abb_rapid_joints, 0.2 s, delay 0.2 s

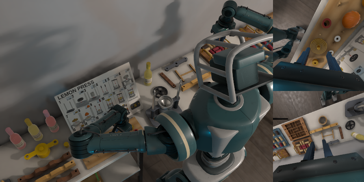R joints 97 74 -82 110 96 -103 42, 400 -361 332, 0 0 -100, 9 100 0, 26. L joints 86 63 -123 119 68 -60 -9, 336 279 68, 0 0 -100, 95 32 -1, 56. Torso joints 482. Base. Camera -245 538 1321, 50 -30 -81, -53 -85 -1
T_ROB_R: MoveAbsJ [96.5,73.6,-82.2,110.0,96.5,-102.7,42.5], vmax, fine, tool0;
T_ROB_R: g_MoveTo 26.0;
T_ROB_L: MoveAbsJ [85.8,63.1,-123.2,119.3,68.3,-59.5,-8.8], vmax, fine, tool0;
T_ROB_L: g_MoveTo 55.8;
Set_torso [482.5];
Set_base [0.0,0.0,0.0];

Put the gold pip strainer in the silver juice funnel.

T_ROB_L: MoveAbsJ [82.1,61.5,-123.6,116.5,65.4,-56.1,-7.8], vmax, fine, tool0;
T_ROB_L: g_MoveTo 31.8;
Set_base [-0.1,-0.1,0.0];
